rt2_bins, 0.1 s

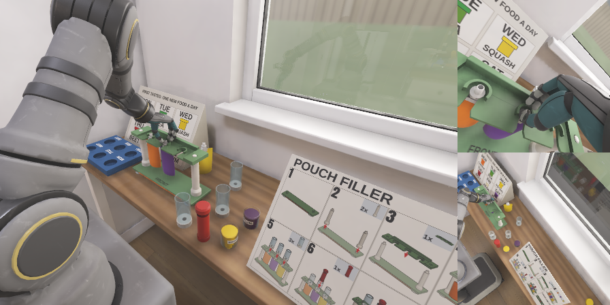R 480 298 178, 10 4 -99, 96 -27 9, 16, tips 13 25 104, 18 54 106, 4 54 105. Base. Camera 59 -275 532, 70 51 -51, 61 -79 4

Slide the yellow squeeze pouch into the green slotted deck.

0 128 128 136 127 128 134 200 128 127 128 128 129 128 128 130 128 128 128 128
